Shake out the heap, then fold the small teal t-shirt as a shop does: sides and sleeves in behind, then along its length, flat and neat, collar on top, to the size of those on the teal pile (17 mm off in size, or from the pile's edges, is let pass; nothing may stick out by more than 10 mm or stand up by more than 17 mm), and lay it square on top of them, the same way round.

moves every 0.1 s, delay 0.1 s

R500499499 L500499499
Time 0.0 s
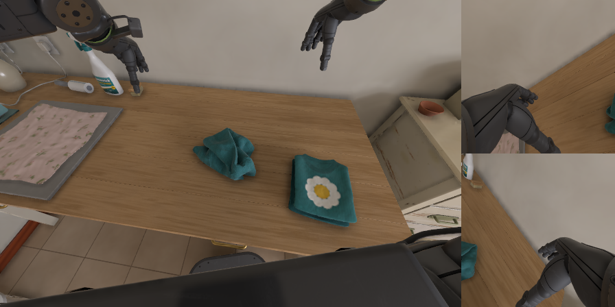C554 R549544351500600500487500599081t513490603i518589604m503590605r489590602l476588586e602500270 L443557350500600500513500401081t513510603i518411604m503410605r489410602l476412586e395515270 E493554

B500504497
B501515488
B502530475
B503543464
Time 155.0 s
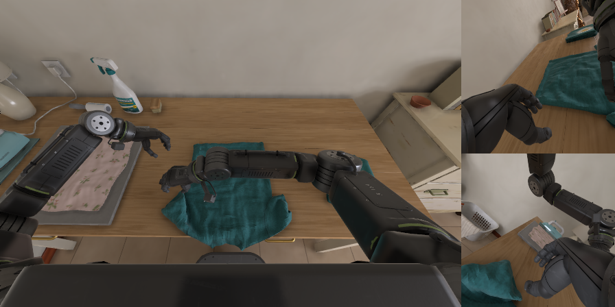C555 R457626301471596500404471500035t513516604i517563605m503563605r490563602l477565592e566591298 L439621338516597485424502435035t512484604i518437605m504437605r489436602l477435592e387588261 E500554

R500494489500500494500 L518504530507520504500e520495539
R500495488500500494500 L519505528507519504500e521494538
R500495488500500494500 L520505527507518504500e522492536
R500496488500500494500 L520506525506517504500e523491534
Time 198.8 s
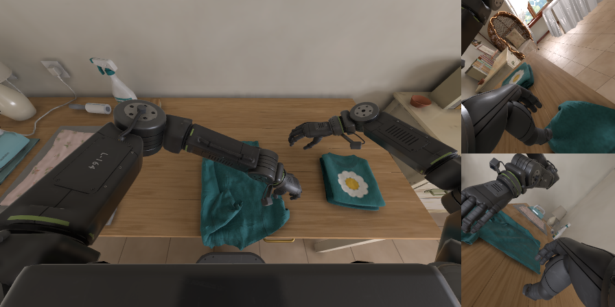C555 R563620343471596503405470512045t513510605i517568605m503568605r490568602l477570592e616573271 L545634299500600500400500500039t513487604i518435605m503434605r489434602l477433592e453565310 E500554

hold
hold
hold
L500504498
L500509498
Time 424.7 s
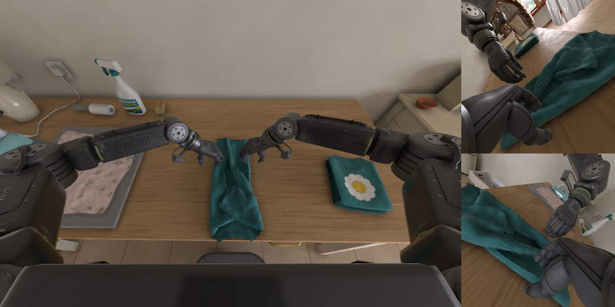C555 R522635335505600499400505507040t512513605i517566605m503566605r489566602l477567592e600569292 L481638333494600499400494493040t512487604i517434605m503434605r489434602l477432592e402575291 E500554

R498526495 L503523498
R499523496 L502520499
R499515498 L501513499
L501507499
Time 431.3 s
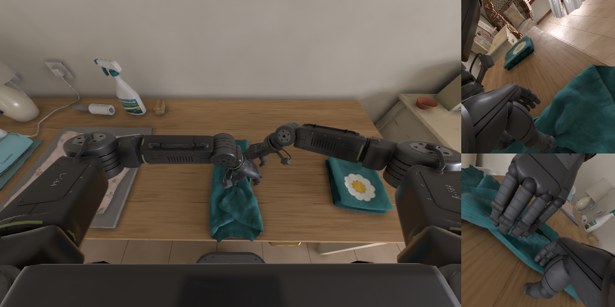C555 R525645337505600500400505508040t512513605i517566605m503566605r489566602l477567592e598575291 L514635312485599498402485488061t512497604i518424606m503424605r489424602l477423591e424579302 E500554

R500503499 L499511497
R500503499 L498511497
R500503499 L498510498
R499503499 L498509498
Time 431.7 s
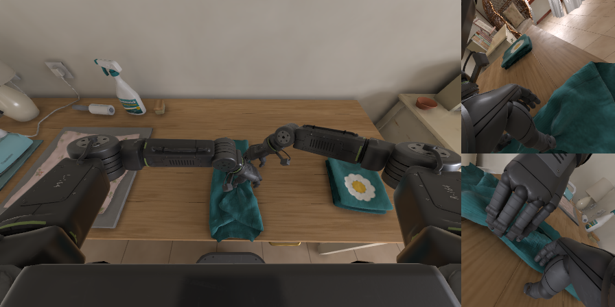C555 R525646337505600500400505508040t512513605i517566605m503566605r489566602l477567592e598576291 L514639312485599498402485488061t512497604i518424606m503424605r489424602l477423591e424581301 E500554

L498506499
hold
hold
hold
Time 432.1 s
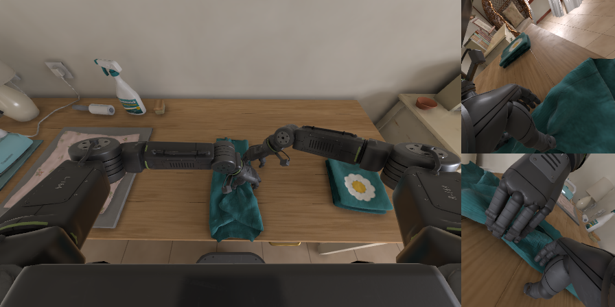C555 R524647337505600500400505508040t512513605i517566605m503566605r489566602l477567592e598576291 L513642312485599499402485488061t512497604i518424606m503424605r489424602l477423591e424582300 E500554

hold
Rm500500501
hold
Ri500500501
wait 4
L497499499
Rm501500500 L494499499
Ri501501499 L491499499
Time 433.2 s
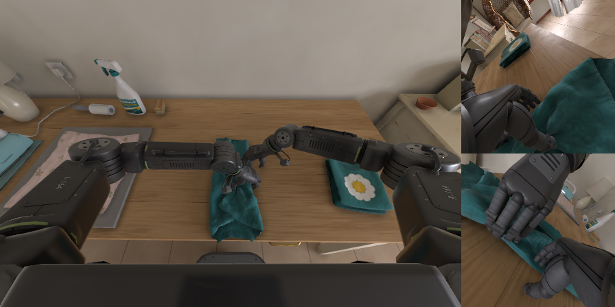C555 R524647337505600500400505508040t512513605i517565606m503565606r489566602l477567592e598576291 L513642312485599499402485488061t512497604i518424606m503424605r489424602l477423591e424582300 E500554

L490500499
L489500499
L488500498
Ri500501500m500501499 L487499498
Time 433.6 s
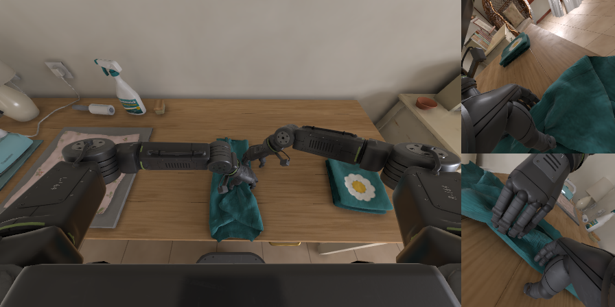C555 R525647337505600500400505508040t512513605i518566605m504565606r489566602l477567592e598576291 L511642311485599499402485488061t512497604i518424606m503424605r489424602l477423591e421581299 E500554

Rm499501499 L486499498
L486500498
Ri499500500 L485500498
Rm500500501 L485500497
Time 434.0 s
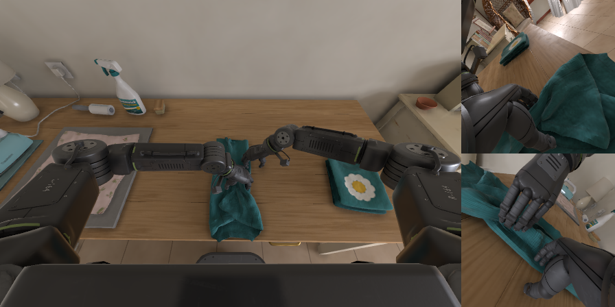C555 R525647337505600500400505508041t512513605i518566605m503566605r489566602l477567592e598576291 L506642311486599499402485488061t512497604i518424606m503424605r489424602l477423591e417581298 E500554

L484499496
Ri500500501 L483499496
L483499495
L483500494
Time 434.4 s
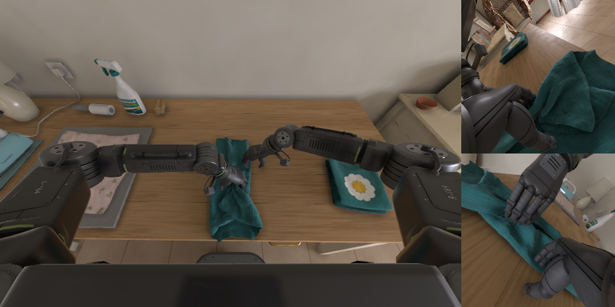C555 R524647337505600500400505508041t512513605i517566605m503566605r489566602l477567592e598576291 L501642310485599499402485488061t512497604i518424606m503424605r489424602l477423591e413580296 E500554

L482500493499500500500
L482500492
L481500492
L481500491i499501499
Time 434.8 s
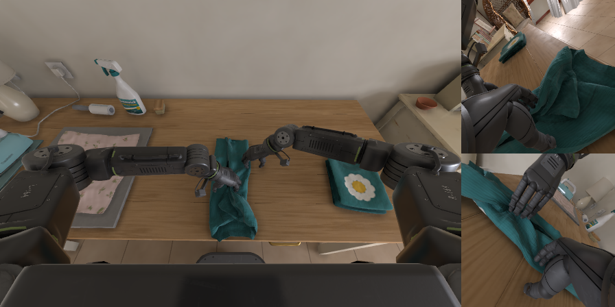C555 R525647337505600500400505508040t512513605i518566606m503566605r489566602l477567592e598576291 L495642309486599498402485488061t512497604i518424606m503424605r489424602l477423591e407579293 E500554

L481499490
Ri500500499 L480499488
L480499487
L480498488
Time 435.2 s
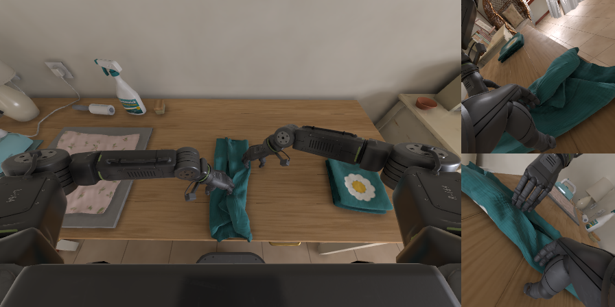C555 R525647337505600500400505508040t512513605i518566606m503566605r489566602l477567592e598576292 L490642306486599498402486488060t512497604i517425605m503424605r489424602l477423591e402578289 E500554

L482497489
L484495492
L486492495
L488486498e490486496
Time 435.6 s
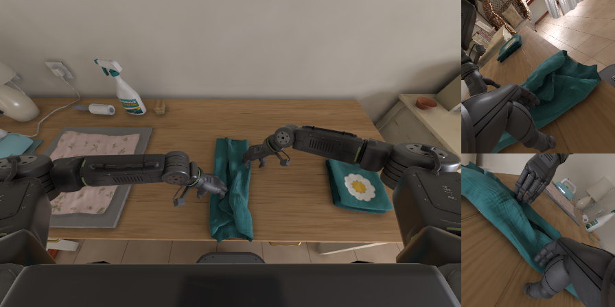C555 R525647337505600500400505508040t512513605i518566605m503565605r489566602l477567592e598576292 L483641302486599498402486489060t512497604i517425605m503424605r489424602l477423591e396576285 E500554

L489480499
Ri500500501 L490477499
L491477499
L490480499500499499500
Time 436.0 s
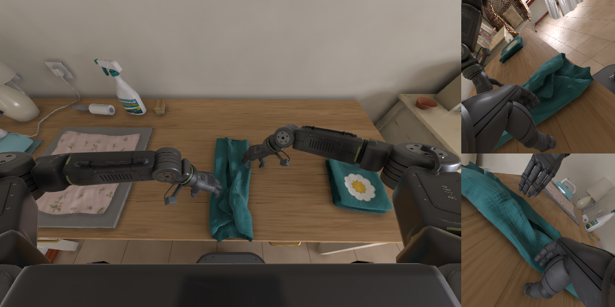C555 R525647337505600500400505508040t512513605i518566605m503565605r489566602l477567592e598576292 L479636302486599498402486489060t512497604i517425605m503424605r489424602l477423591e392572283 E500554

L489484500501498497500
L488487500501497496500
L488489500502496495500
L488490501502496494500
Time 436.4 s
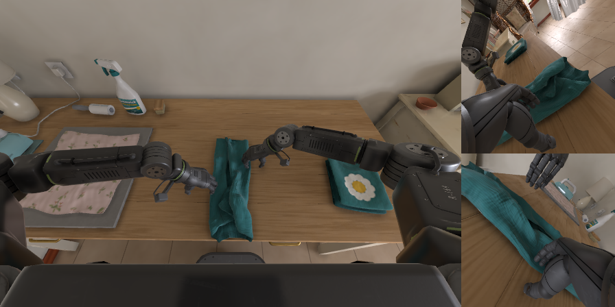C555 R525647337505600500400505508040t512513605i518565606m503565605r489566602l477567592e598576292 L475630302488599498402488487060t512497604i517425605m503424605r489424602l477423591e388568279 E500554

L488490501501495494500
L488491501501496494500
L488491502501496495500
Ri500501500m501501500 L489492502501496495500
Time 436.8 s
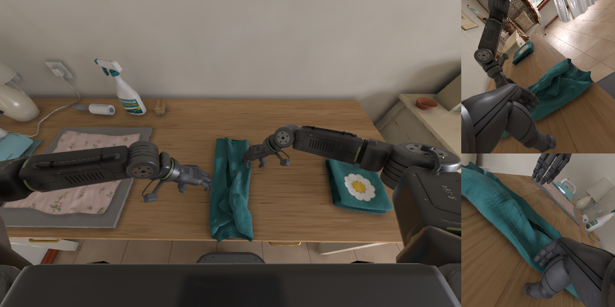C555 R525647337505600500400505508040t512513605i518565606m503565605r489566602l477567592e598576292 L471626303495600500402495482060t512497604i517425605m503424605r489424602l477423591e383566273 E500554

Ri500501499 L489493503502496495500
L489493503502496494500
Rm500501500 L489494503502496494500
R500500499 L488494503501496495500
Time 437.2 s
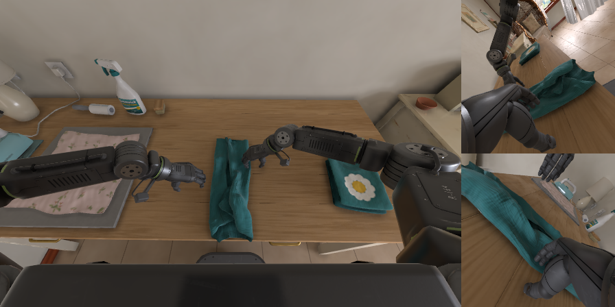C555 R525647337505600500400505508040t512513605i518566605m504566605r489566602l477567592e598576292 L468624304500600501403500478060t512497604i517425605m503424605r489424602l477423591e380564267 E500554

Rm499501500 L489495503501496495500
L490495503501496496500
L490496503501496496500
L490496503501497496500
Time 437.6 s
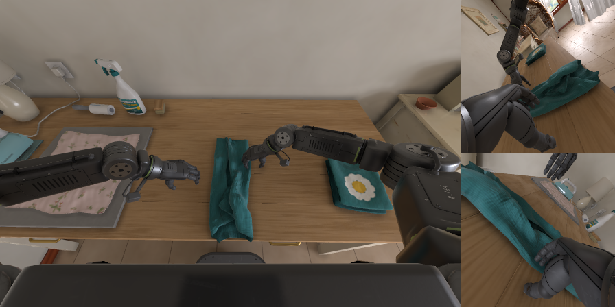C554 R525647337505600500400505508041t512513605i518566605m503566605r489566602l477567592e598576292 L464622305507600503404508473060t512497604i517425605m503424605r489424602l477423591e377562262 E500554

Ri500500501 L490497503501497496500
L491497504501497496500
L491498504501497496500
Rm500500501 L492498503501498496500
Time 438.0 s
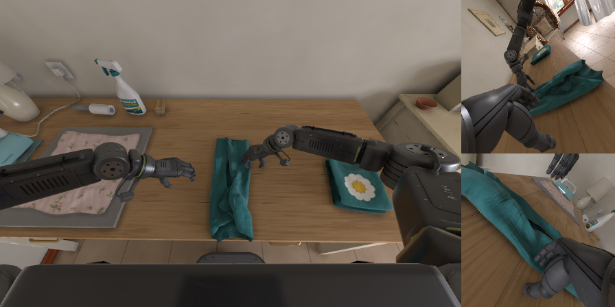C554 R525647337505600500400505508041t512513605i518566605m503566605r489566602l477567592e598576292 L461621306511599504405512470060t512497604i517425605m503424605r489424602l477423591e376561258 E500554

Rm500499500 L492498503501498497500
L493498503501498497500
L493499503501498497500
Rm500501500 L494500502501498497500
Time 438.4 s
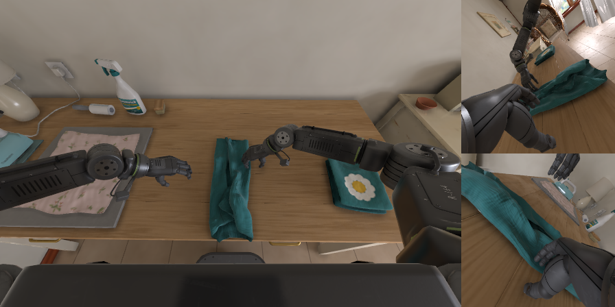C554 R525647337505600500400505508040t512513605i518565606m503565605r489566602l477567592e598576292 L458620308516599506407517467060t512497604i517425605m503424605r489424602l477423591e375560255 E500554

L494500502501498498500
hold
hold
hold
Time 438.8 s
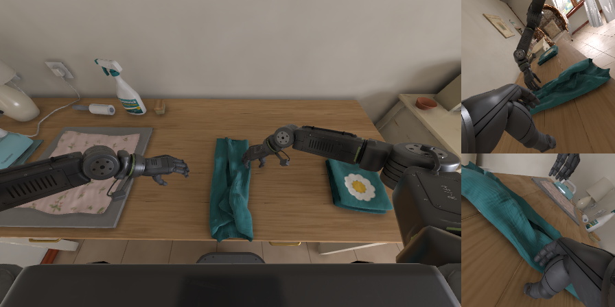C554 R525647337505600500400505508040t512513605i518565606m503566605r489566602l477567592e598576292 L456621309518598507408519465060t512497604i517425605m503424605r489424602l477423591e374559253 E500554

hold
R500496499t501495500i500506499m500506500r500505500l501504500 L502499501t500494500i501507501m500506500r500505500l500507501
R500491499i500507499m500507500 L504499504500501501500t500490500m500511500
R500486499i500507499e502490503 L505499507499502501500t500495500i500506500m500505500r500505500l500506500
R501484499t500499500i500502500m500501500l500502500 L506500508499503502500t500496500i500505500m500505500r500505500l500504500
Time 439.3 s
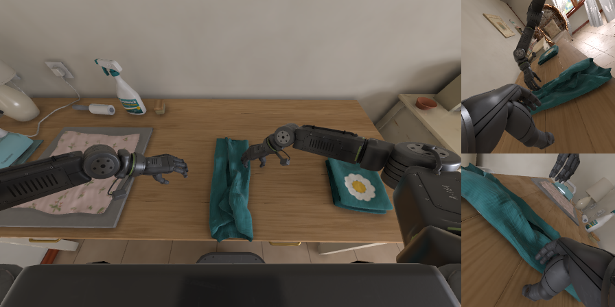C554 R525645337505600500400505508050t513509605i518571605m503571605r489570602l477571592e598576292 L457620310518598507408519466047t512491605i518431606m503431605r489428602l477429592e374559253 E500554

R501482499i500499501m500499500 L506500509499503503500t500497500i500502500m500501500r500505500
R500481499 L507500510500504503500t501486498i500506499m500505499l500501500
R500481500m500499500 L508500510500504503500t501500500i500501500m500501500
R500482499i500499500 L509501511500504503500t500502500
